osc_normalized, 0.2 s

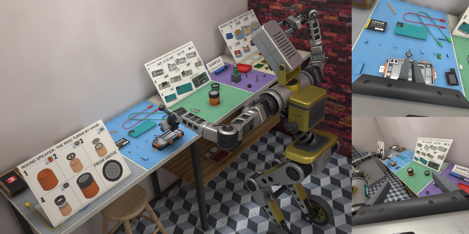R 325 -287 365, 47 82 -34, 87 -50 0, 110. L 422 529 93, 74 1 -67, 2 -100 0, 9. Base. Camera -895 1369 1125, 69 -49 -53, -64 -76 -13

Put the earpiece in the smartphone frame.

[0.000, 0.000, 0.000, 0.000, 0.000, 0.000, -1.00, -0.031, 0.215, -0.097, 0.001, 0.035, 0.043, 0.86, 0.000, 0.000, 0.000]
